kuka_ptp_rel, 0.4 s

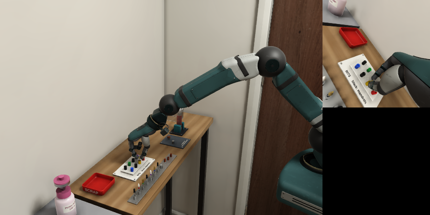R joints -35 34 89 20 0, 588 384 46, 0 0 -100, 82 57 0, 0, tips 15 37 124, 16 57 125, 7 44 69. Torso joints 475. Camera -141 1071 661, 62 -69 -39, -74 -67 0

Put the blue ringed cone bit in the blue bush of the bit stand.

PTP_REL {A1 -0.01, A2 -0.28, A3 -0.21, A4 0.48, A5 0.01}
GRIP(4.5)
SET_thumb({thumb_x -0.1, thumb_y -1.8, thumb_z 0.0})
SET_index({index_x -0.9, index_y 2.0, index_z -0.1})
SET_middle({middle_x 0.1, middle_y -0.9, middle_z 2.7})
